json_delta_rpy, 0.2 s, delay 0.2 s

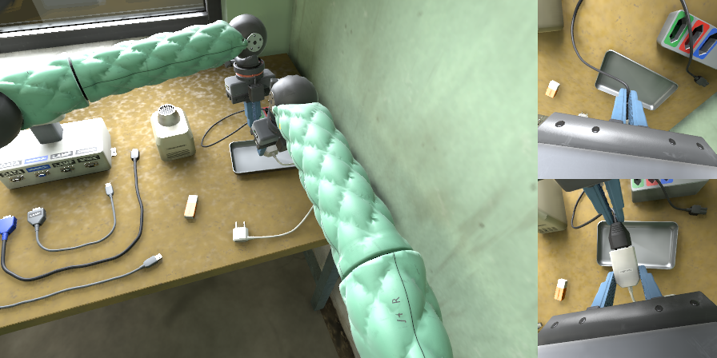R 980 113 110, 18 33 -93, 88 -47 0, 39. L 1028 200 110, -10 -16 -98, 87 -49 0, 6. Camera 515 -201 684, 52 35 -78, 59 -80 3

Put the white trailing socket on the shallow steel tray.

{"right": {"grip": 0.00}, "left": {"position": {"x": -1.4, "y": -3.0, "z": 0.0}, "grip": 0.00}}
